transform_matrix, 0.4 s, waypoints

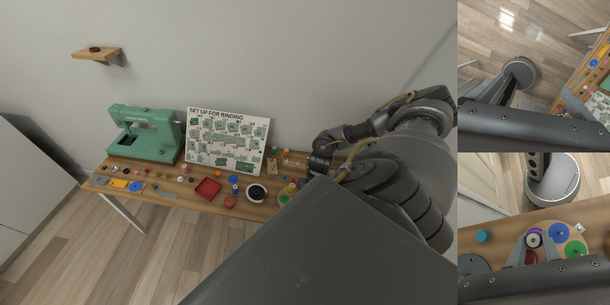R 155 -506 66, -28 34 -90, 76 65 0, 30. L 380 280 481, 0 0 -100, 78 -62 0, 110. Base. Camera 112 -50 742, 53 -43 -73, -63 -78 0
right matrix: -0.584 0.760 -0.284 0.155 0.682 0.649 0.336 -0.506 0.440 0.002 -0.898 0.066; gripper: 0.030
left matrix: 0.620 0.784 0.001 0.380 0.784 -0.620 -0.001 0.280 0.000 0.001 -1.000 0.481; gripper: 0.110
base: 0.000 0.000 0.000

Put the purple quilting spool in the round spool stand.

right matrix: -0.584 0.761 -0.284 0.155 0.682 0.649 0.336 -0.505 0.440 0.002 -0.898 0.068; gripper: 0.040
